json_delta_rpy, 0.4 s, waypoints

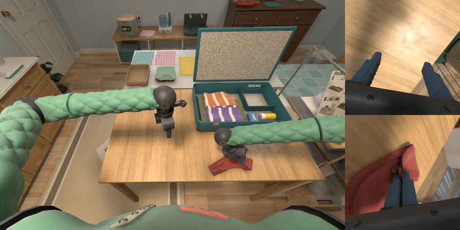R 422 -386 826, -31 -61 -73, -33 -65 68, 3. L 508 15 1022, 0 0 -100, -96 -27 0, 71. Base. Head 0 52. Camera 122 -20 1620, 62 1 -79, 0 -100 -1

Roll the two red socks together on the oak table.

{"right": {"position": {"x": 0.1, "y": 0.8, "z": -0.1}, "rotation": {"roll": -0.4, "pitch": -0.1, "yaw": 0.0}, "grip": 0.14}, "left": {"position": {"x": -0.4, "y": -0.3, "z": 0.2}}, "base": {"forward": 0.0, "left": -0.1, "turn_left": 0.0}}
